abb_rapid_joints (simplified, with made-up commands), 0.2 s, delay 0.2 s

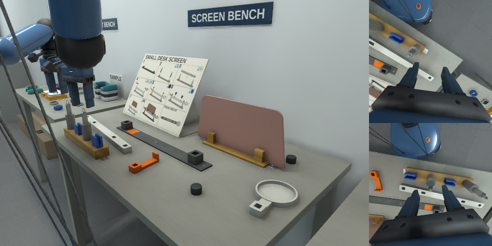R joints -52 12 89 0 -102 53, 345 126 166, 0 -1 -100, 1 100 -1, 57. L joints 20 1 106 0 -107 -20, 414 336 179, 0 0 -100, 0 100 0, 57. Torso joints 845. Base. Camera -247 -577 387, 83 45 -33, 47 -88 -2
T_ROB_R: MoveAbsJ [-52.4,12.4,89.1,-0.3,-101.6,52.8], v10, fine, tool0;
T_ROB_R: g_MoveTo 57.0;
T_ROB_L: MoveAbsJ [19.7,0.5,106.2,0.0,-106.7,-19.7], v10, fine, tool0;
T_ROB_L: g_MoveTo 57.0;
Set_torso [845.0];
Set_base [0.0,0.0,0.0];

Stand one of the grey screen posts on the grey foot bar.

T_ROB_R: MoveAbsJ [-52.3,12.3,87.9,-0.1,-100.1,52.8], v40, fine, tool0;
Set_base [0.1,-0.1,0.0];
